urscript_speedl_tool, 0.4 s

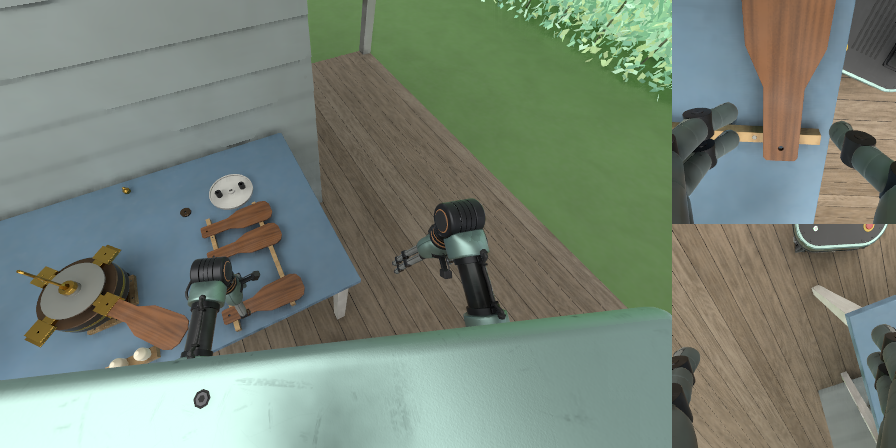R 237 671 266, 0 100 0, -99 0 -10, 126, tips 0 -75 146, 12 74 147, -12 74 147. L -281 807 204, 0 100 0, 43 0 -90, 69, tips 0 44 145, 12 -43 147, -12 -43 146. Base. Camera 917, 0 87 50, 100 0 0

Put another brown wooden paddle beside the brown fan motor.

speedl(in_tool([0.000, 0.000, 0.000, 0.00, 0.00, 0.00]), a=5) # right
rq_move(0) # right
set_thumb([0.000, 0.000, 0.000]) # right
set_index([0.000, 0.000, 0.000]) # right
set_middle([0.000, 0.000, 0.000]) # right
speedl(in_tool([-0.004, -0.001, 0.016, 0.00, 0.00, 0.00]), a=5) # left
rq_move(114) # left
set_thumb([0.000, 0.000, 0.000]) # left
set_index([0.000, 0.000, 0.000]) # left
set_middle([0.000, 0.000, 0.000]) # left
set_base([0.000, 0.000, 0.000])
